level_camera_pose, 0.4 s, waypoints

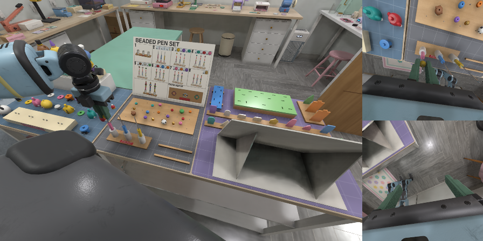R 541 162 -74, 0 100 0, 87 0 -50, 110. L -289 387 375, -1 100 -1, 97 1 -25, 15. Base. Head 30 48. Camera 514, 0 74 67, 100 0 0
R635541232500600500587500450110 L428597344499600499597501475015 B500500500 E500500

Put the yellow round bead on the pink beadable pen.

L428605344499600499597500475013 E499500
